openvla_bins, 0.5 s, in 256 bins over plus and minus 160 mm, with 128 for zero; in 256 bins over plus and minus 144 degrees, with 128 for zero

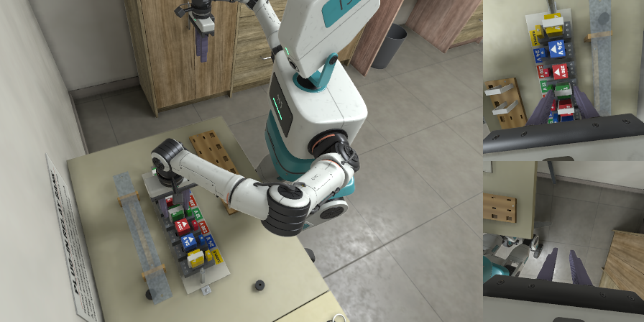R -156 -409 1244, -10 60 79, -45 -74 50, 31. L -196 141 949, -10 60 79, -88 32 -35, 52. Base. Camera 952, 10 -60 -80

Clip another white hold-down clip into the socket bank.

128 128 128 128 128 128 61 180 82 133 128 128 128 115 128 128 128
